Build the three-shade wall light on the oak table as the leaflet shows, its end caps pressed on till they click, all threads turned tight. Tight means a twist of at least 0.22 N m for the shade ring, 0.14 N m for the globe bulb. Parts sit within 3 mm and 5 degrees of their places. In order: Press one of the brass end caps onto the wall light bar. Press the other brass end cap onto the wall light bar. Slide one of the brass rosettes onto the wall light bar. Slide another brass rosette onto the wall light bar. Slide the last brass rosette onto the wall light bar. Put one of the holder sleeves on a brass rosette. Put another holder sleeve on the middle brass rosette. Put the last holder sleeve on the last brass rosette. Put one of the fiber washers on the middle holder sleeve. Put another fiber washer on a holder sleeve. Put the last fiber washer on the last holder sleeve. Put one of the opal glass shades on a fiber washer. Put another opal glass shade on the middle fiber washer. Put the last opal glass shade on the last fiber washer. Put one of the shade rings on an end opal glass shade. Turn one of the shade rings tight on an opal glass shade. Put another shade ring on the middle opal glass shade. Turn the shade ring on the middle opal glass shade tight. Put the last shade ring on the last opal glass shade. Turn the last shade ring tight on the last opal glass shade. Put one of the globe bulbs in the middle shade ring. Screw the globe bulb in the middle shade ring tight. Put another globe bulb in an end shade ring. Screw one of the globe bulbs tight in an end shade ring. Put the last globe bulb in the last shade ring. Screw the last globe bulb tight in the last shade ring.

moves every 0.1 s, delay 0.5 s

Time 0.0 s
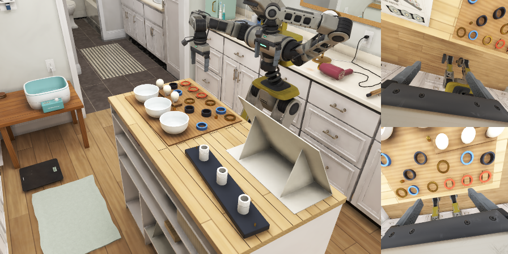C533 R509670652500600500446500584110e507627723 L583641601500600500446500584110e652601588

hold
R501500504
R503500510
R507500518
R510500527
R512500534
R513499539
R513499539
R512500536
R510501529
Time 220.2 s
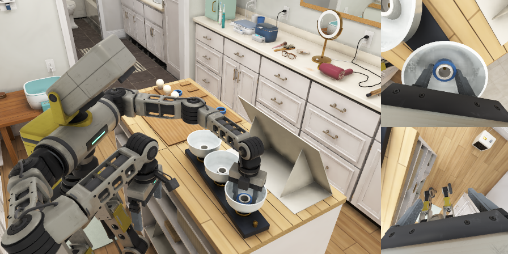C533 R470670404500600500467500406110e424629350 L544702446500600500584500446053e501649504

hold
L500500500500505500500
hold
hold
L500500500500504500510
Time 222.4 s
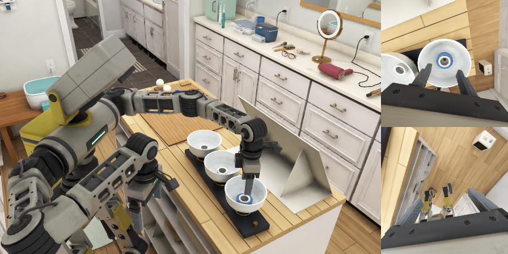C533 R470670404500600500467500406110e424629350 L544685446500600500498500400060e500640502

B500500494
B500500486
B500500475
L500500499500501500500 B500500464
R499500499 L499500498 B500500455
B500500446
B500500439
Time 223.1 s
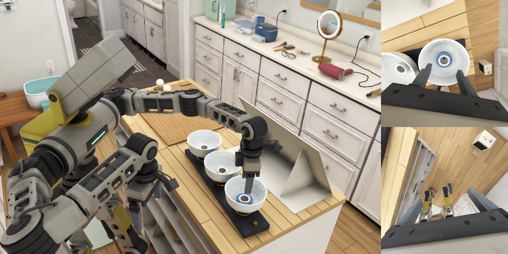C533 R470670404500600500466500406110e423629350 L544684445500600500498500400060e500639501

B500500433
L500499499 B500500428
B500500423
B500500421
R499500500 L500500500 B500500421
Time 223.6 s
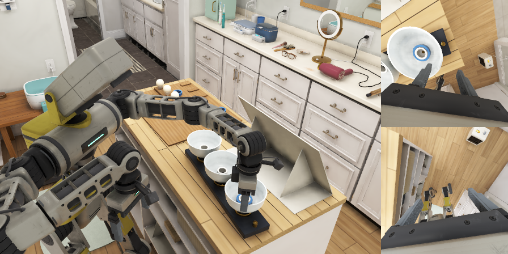C533 R459670394500600500453500412110e405630348 L538684424499600500482500402060e503639486

B500500421
R500500500 B500500423
B500500427
B500500432
B500500438
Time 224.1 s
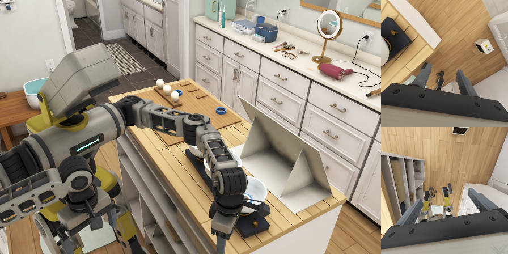C533 R435670380500600500431500428110e371630351 L519684387499600500456500410060e503639456

B500500445
B500500453
L501500501 B500500462
R501500500 B500500472
B500500483
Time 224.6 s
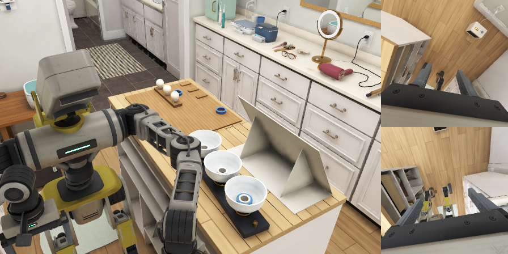C533 R408670373500600500413500450110e338630363 L491684356500600501432500426060e494639427

R502500500 L502500500 B499500494
B490500508
B475499523
L500499503 B461499535
L500498504499499500500 B454499541
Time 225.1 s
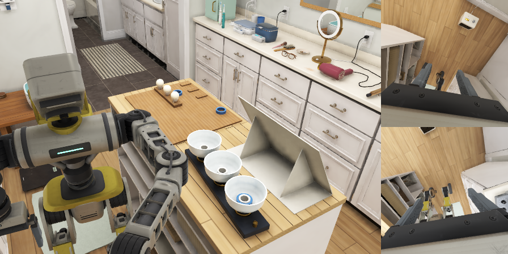C533 R391670373500600500406500465110e321630375 L470684343500600501421500438060e486639412

R500499501 B457499538
B468499528
B485499514
L499501497 B498499508
B503500515
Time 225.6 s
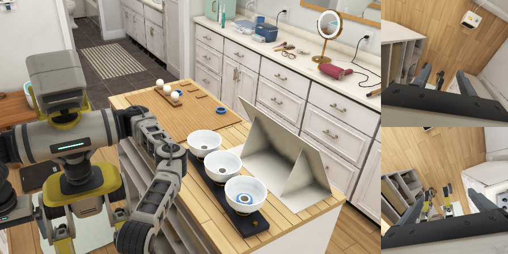C533 R393671381500600500408500461110e323630380 L473684355500600501424500435060e485639425

R500501499 B502500528
L501499502 B501500541
R501499501 B500500552
L501501500 B499500561
B499500567
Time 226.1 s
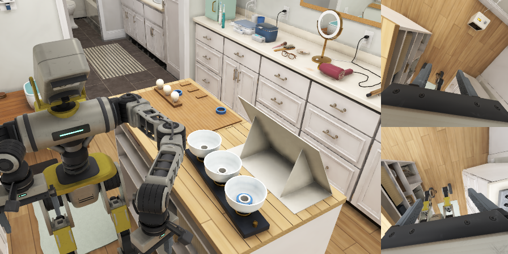C533 R396670395500600500412500453110e326629386 L478684376500600500431500427060e484639447

R500500501 B500500572
L500499501 B500500575
B500500576
B500501574
B500500570
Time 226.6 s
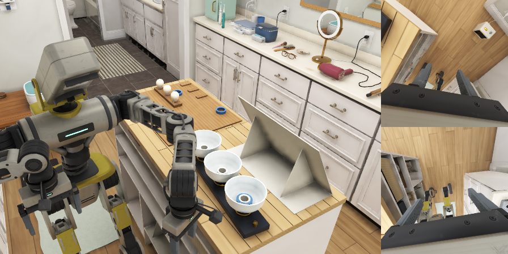C533 R413670396500600500421500439110e345629377 L497684391500600500444500417060e491639463

B500500564
L499500499 B500500556
B500500547
B500500536
R499500499 L500500499 B500500523
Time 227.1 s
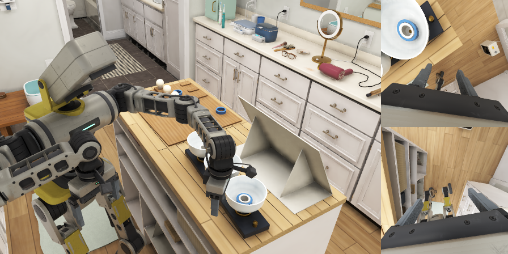C533 R438670407500600500441500419110e379629369 L521684426500600500469500405060e496639493

B500500510
R499500499 L499500498
hold
hold
hold
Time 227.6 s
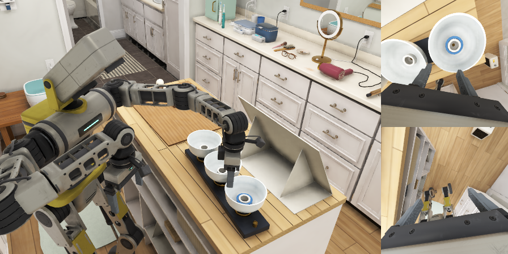C533 R454670419500600500458500409110e403629370 L531684453500600500489500401060e493639514

L494500512500496500512
L487500526500491500500
L483501539500487500500
L480501546500485500500
L480500550500484501500
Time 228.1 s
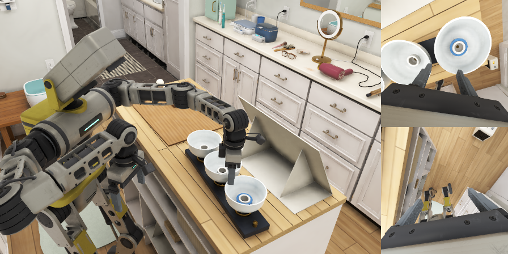C533 R455670419500600500460500408110e405630370 L532684455500600500490500400060e493639515

L481500551500483501500
L482500552500482501500
L484501552500482501500
L486501553500482501500
L487500553501482501500
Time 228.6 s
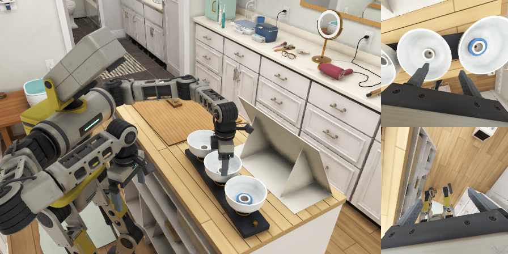C533 R455670419500600500460500408110e405630370 L525684470501600500508500400072e497640536

L489500554501482501500
L492500554500482500500
L494501554500482500500
L496501554501482501500
L498501553501482501500
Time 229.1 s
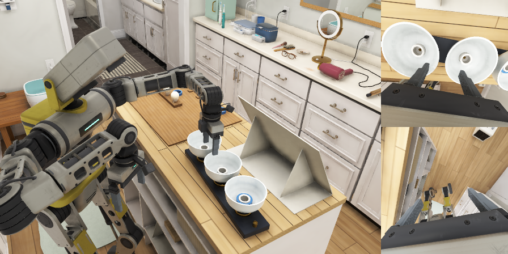C533 R455670419500600500460500408110e405630370 L516684498500600499539499408072e492643565

L500501553500482500500
L503503554500482500500
L505506553500482500500
L507510552501483500500
L508512551501483500500
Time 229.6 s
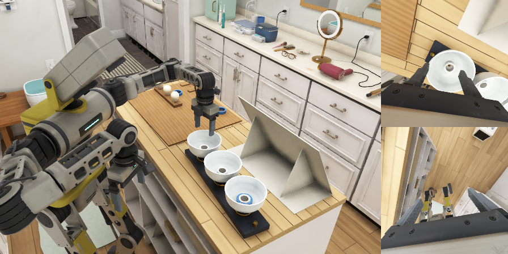C533 R455670419500600500460500408110e405630370 L512684527500600499568499427072e477645589

L510514550500483500500
L512515550500483500500
L514515550501483500500
L515514549501483500500
L517514548500483500500
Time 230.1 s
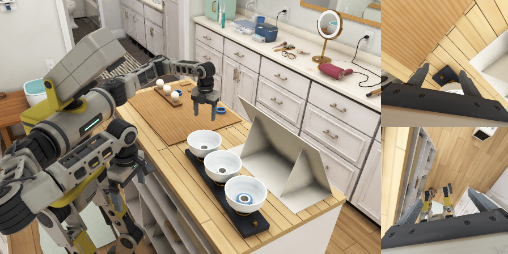C533 R455670419500600500460500408110e405630370 L514687556500600499588499453072e460648603

L519515548500484500500
L521515547501484499500
L522514545501484499500
L522513542500485500500
L522512538500487500500
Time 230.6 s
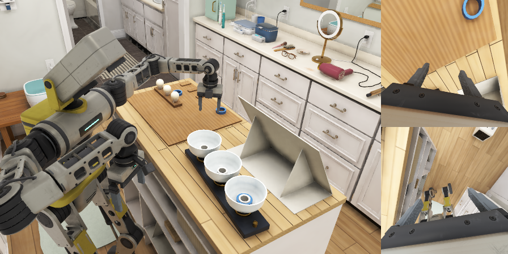C533 R455670419500600500460500408110e405630370 L521695583500600499599500484072e453648607

Re500500500 L517510528501491499500e522499486
L512506518501494499500
L507501508
hold
L501500500
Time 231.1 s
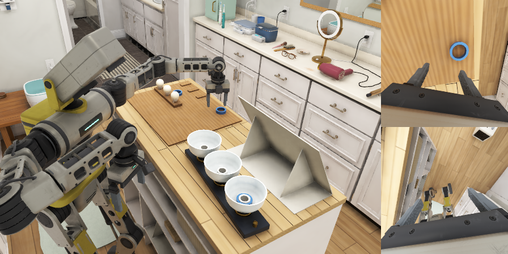C533 R455670419500600500460500408110e405630370 L531703609500600499599500515072e460649603

hold
hold
hold
hold
hold
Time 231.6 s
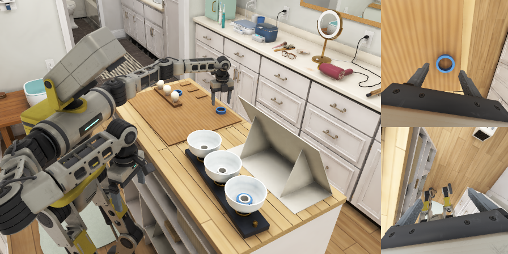C533 R455670419500600500460500408110e405630370 L537706618500600499597500525072e467649598

L501500499
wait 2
L500500500500499500500
hold
L500502500
L501511501
L501520501
L501524500
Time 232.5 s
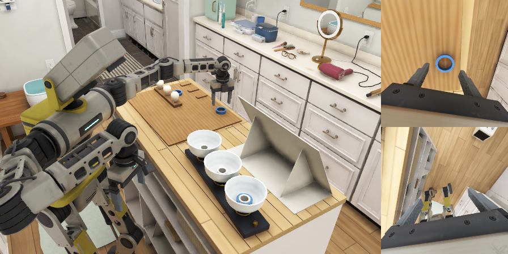C533 R455670419500600500460500408110e405630370 L537706618500600500597500525072e467649598

L500521500
L500513500
hold
hold
L500499500500500500470
